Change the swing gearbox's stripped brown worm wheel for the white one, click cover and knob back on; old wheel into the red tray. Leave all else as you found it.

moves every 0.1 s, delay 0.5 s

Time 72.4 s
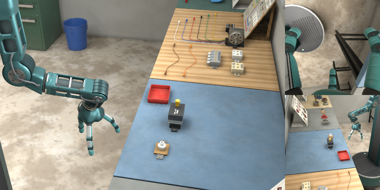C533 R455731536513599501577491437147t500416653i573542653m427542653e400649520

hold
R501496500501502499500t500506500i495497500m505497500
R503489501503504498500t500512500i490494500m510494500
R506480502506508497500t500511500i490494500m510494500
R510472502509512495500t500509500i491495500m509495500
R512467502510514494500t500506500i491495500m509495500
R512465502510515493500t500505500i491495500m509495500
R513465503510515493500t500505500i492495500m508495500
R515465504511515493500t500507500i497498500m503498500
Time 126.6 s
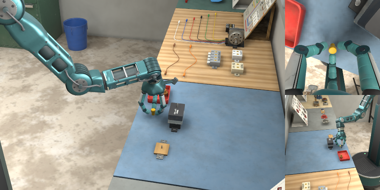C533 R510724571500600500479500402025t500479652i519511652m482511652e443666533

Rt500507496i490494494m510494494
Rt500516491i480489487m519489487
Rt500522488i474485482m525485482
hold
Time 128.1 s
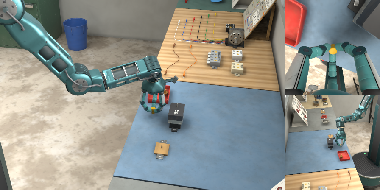C533 R510721571500600500479501402012t500487652i513508652m488507651e443667533

R546493478
R537502482
R523506489
R510505495
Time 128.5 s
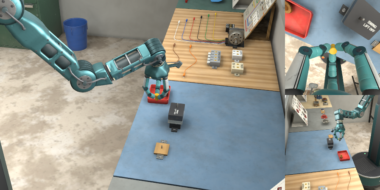C533 R515703568501600501479501402012t500487652i513508652m488507651e447664534

R503502499
hold
hold
R501502500
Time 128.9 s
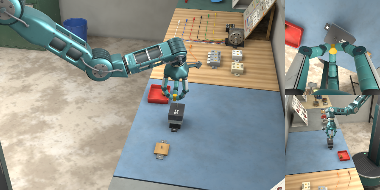C533 R531701560500600500479500402012t500487652i513508652m488507651e462651531

R501504501
R501505501
R500505501
R500504500
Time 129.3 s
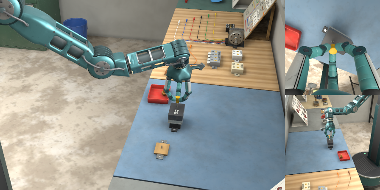C533 R533702559500600500479500402012t500487652i513508652m488507651e464649531

R500502500
hold
hold
R500503500
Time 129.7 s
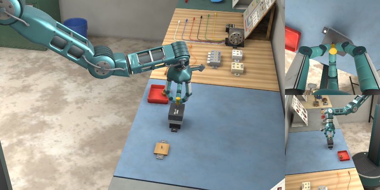C533 R533704560500600500479500402012t500487652i513508652m488507651e464648531

R500507500
R500509500
R500509500
R500512500
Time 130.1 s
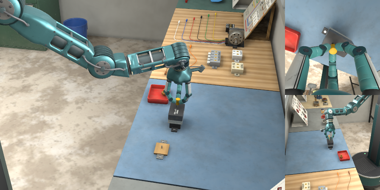C533 R533704560500600500479500402012t500487652i513508652m487507651e464649531

R500514500
R500514500
hold
hold
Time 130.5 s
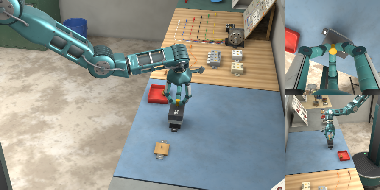C533 R533706560501600501479501402012t500487652i513508652m487507651e464648531

R500509500
R500505500
R500501500
R500498500
R500498500
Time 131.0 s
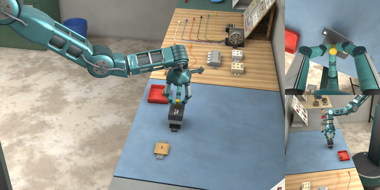C533 R533706560501600501479501402012t500487651i513508651m487507651e465648531

hold
hold
Rt500510495i487492493m513493493
R501498500t500500499i499500500m501500500
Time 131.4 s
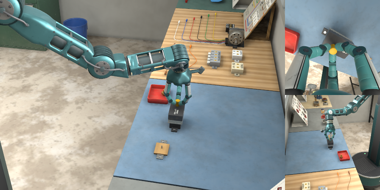C533 R533706560500600500479500402012t500487651i513508651m488507651e464649531

Rt500499500i501500500m499500500
Rt500499500i501501500
Rt500499500i501501499m499500499
Rt500498500i502501500m499501499
Rt500492500i506504500m494504499
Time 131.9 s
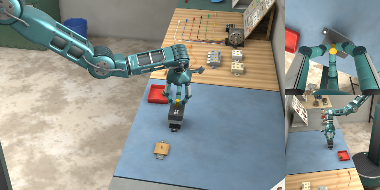C533 R533706560500600500479500402012t500487652i514508652m487507652e464649531

Rt500492500m492504500
Rt500494500m495503500
Rm498501501
R499495500t500499500
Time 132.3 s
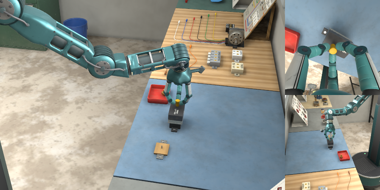C533 R533706560500600500479500402018t500484652i515509652m484509652e464648531

R499485500
R497476498501500497500t500493500i506503500m495503500
R491471495502500492500t500488500i511506500m490506500
R484474493504501487500t500484500i514508500m486508500
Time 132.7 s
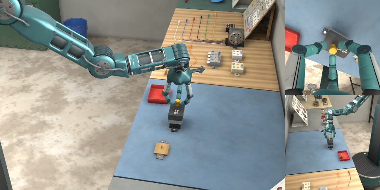C533 R533705560500600500479500402032t500476652i521512652m478513652e464648531

R480483492505502485500t500483500i516509500m485509500
R478491491506503484500
R479493491506503483500
R479494491506502483500
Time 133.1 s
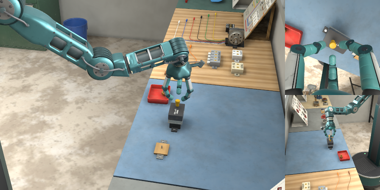C533 R533698559504600501479502402039t500471652i524514652m476514652e463650531

R479494491505502483500
R479494492505502483500
R480494492506502483500
R480495491506502483500
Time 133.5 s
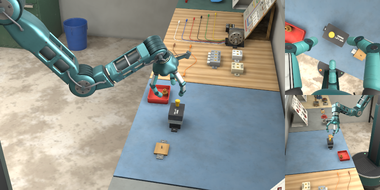C533 R525691556527596508478515404076t500453652i540523652m460523652e448664527

R480495491506502483500
R483495493505502485500
R487496495503502489500
R492498497502501493500
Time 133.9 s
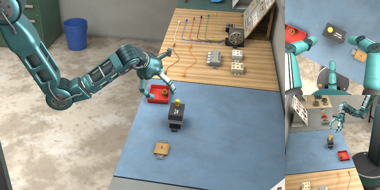C533 R517688553550585514480528406079t500452652i542524652m459524652e429674523

hold
hold
hold
R500500500
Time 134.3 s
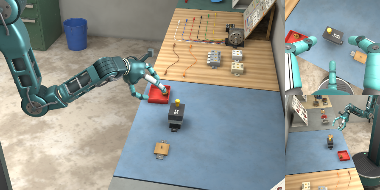C533 R509685549569570519485539409079t500452652i542524652m459524652e409679520

hold
hold
hold
hold
